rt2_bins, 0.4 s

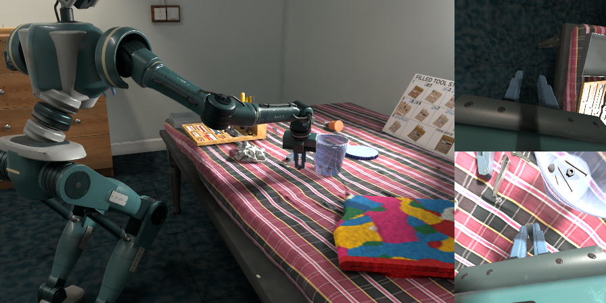R 409 -639 47, 29 6 -96, 21 -98 0, 11. L 459 314 182, 34 0 -94, 60 -77 22, 28. Base. Camera -853 -1105 575, 80 48 -34, 52 -86 0

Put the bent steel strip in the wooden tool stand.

0 153 191 153 128 128 154 254 128 128 128 128 128 128 189 128 128 128
